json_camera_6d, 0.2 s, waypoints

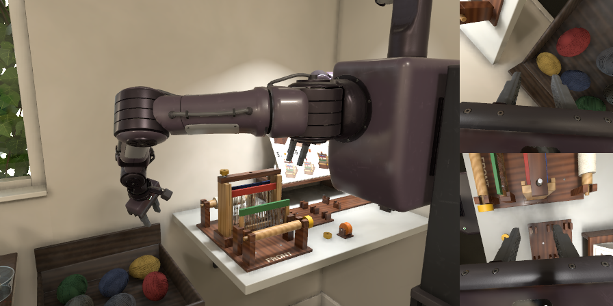R 230 26 1186, -26 96 13, -47 -24 85, 50. L -245 199 1054, 7 69 72, -41 68 -61, 46. Base. Camera 537, 0 -98 -21
{"right": {"position": [0.230, 0.026, 1.186], "rotation": [-0.846, -0.155, -0.510, -0.468, -0.244, 0.850], "gripper": 0.050}, "left": {"position": [-0.245, 0.199, 1.054], "rotation": [0.909, 0.251, -0.332, -0.410, 0.675, -0.613], "gripper": 0.046}, "base": [0.000, 0.000, 0.000]}

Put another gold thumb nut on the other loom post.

{"right": {"position": [0.250, 0.072, 1.188], "rotation": [-0.862, -0.104, -0.496, -0.464, -0.231, 0.855], "gripper": 0.050}, "left": {"position": [-0.213, 0.161, 1.069], "rotation": [0.884, 0.229, -0.407, -0.449, 0.657, -0.606], "gripper": 0.046}, "base": [0.000, 0.000, 0.001]}
